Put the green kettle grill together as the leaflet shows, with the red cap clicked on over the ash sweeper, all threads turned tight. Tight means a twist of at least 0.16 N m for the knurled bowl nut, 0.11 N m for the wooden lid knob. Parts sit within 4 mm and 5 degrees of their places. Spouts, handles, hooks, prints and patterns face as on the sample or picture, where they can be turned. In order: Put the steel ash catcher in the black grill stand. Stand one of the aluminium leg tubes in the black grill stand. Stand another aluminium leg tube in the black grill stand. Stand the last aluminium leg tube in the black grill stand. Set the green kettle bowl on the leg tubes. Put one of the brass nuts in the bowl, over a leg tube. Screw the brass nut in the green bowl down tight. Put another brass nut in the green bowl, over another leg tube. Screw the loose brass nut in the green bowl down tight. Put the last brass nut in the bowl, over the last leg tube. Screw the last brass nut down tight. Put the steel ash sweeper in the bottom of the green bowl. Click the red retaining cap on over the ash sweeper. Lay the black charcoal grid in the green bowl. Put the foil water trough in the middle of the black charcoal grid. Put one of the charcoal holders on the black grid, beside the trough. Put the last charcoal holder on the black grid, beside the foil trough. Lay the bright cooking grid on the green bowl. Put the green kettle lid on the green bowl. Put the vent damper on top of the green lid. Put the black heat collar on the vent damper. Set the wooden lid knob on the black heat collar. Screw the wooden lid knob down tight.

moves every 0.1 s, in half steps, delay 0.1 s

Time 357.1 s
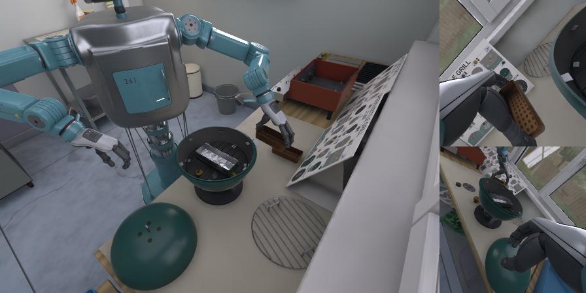C542 R416619369510599498598490481033t515523624i523571625m507571625e319559390 L542631408500600499428500570096t515522617i521387620m504389624e536593499

L438414473t499499500i500508503m501511501
L426434464500496500500
L418456453
L409478445502496502500i499509503m500509502e465510401
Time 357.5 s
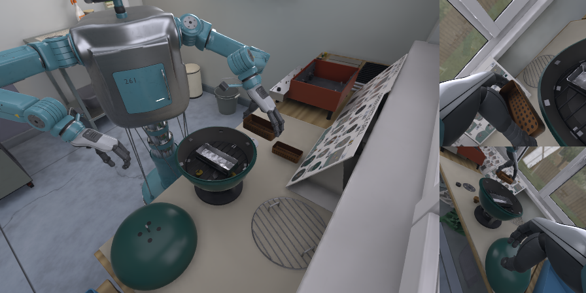C542 R416619369510600498598490481033t515523624i523571625m507571625e319559390 L526614401500600499426501568096t516523617i522387620m505389624e533593481

L405492442502496500500e457508403
L402502440500496500500e450510409
L405510442i500508503m500511502
L407514443500498500500
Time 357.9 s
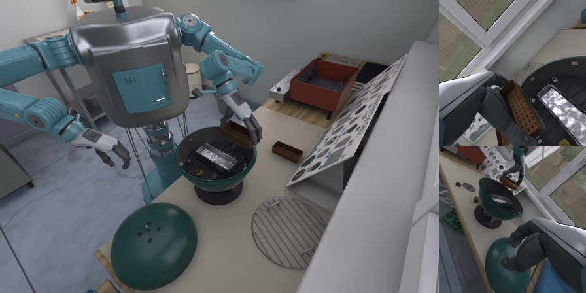C542 R416619369510600498598490481033t515523624i523571625m507571625e319559389 L506614389500600500425500566096t516523617i521388620m504389624e523595462

L411516444500496500500
L416520447
L424524454m500510501
L438526463498498500500
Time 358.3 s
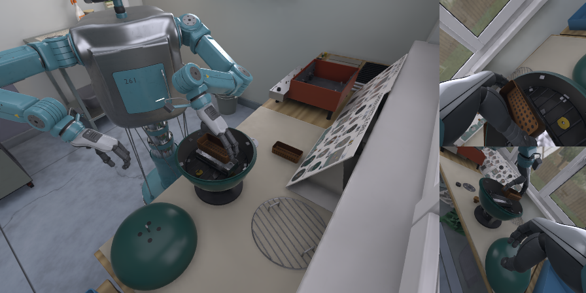C542 R416619369510600498598490481033t515523624i523571625m507571625e319559390 L490617379500600500423500564096t516523617i522387620m504389624e512597451

L453524472
L469520482
L483514489
hold
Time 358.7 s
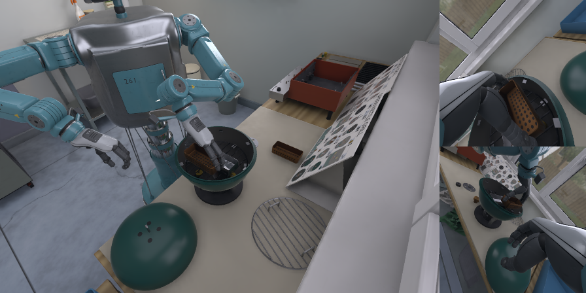C542 R416619369510599498598490481033t515523624i523571625m507571625e319559390 L481622373500600500423500563096t516523617i522387620m504389624e503599445

hold
L500500500
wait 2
L500504500
L500510500e504498501
